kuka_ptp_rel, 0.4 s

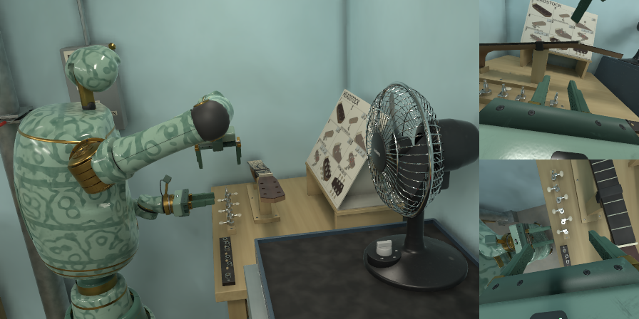R joints 121 29 -102 112 -94 73 -17, 438 -22 250, 8 32 -94, 97 -24 0, 110. L joints 0 14 -56 122 -63 -51 -97, 401 2 121, 97 -25 3, -25 -97 -1, 36. Torso joints 297. Base. Camera 123 -1350 735, 26 91 -33, 95 -30 -9

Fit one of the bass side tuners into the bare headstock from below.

R: PTP_REL {A1 -6.03, A2 -2.79, A3 -3.16, A4 -1.37, A5 -5.44, A6 -5.30, A7 3.69}
R: GRIP(29.7)
L: PTP_REL {A1 -0.79, A2 4.32, A3 2.29, A4 -2.31, A5 -3.70, A6 2.41, A7 7.44}
